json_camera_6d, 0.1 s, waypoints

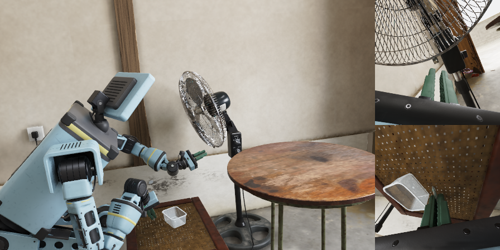R -155 408 1462, 28 74 62, -88 45 -14, 3. L 98 167 1927, 88 -41 24, 47 70 -53, 10. Camera 1176, -8 -97 -24
{"right": {"position": [-0.155, 0.408, 1.462], "rotation": [0.376, 0.506, -0.776, -0.884, 0.446, -0.137], "gripper": 0.003}, "left": {"position": [0.098, 0.167, 1.927], "rotation": [-0.050, -0.583, -0.811, 0.470, 0.703, -0.534], "gripper": 0.010}}

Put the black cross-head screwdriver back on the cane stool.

{"right": {"position": [-0.156, 0.444, 1.470], "rotation": [0.360, 0.501, -0.787, -0.895, 0.424, -0.140], "gripper": 0.000}, "left": {"position": [0.128, 0.151, 1.942], "rotation": [-0.048, -0.585, -0.810, 0.488, 0.694, -0.530], "gripper": 0.010}}
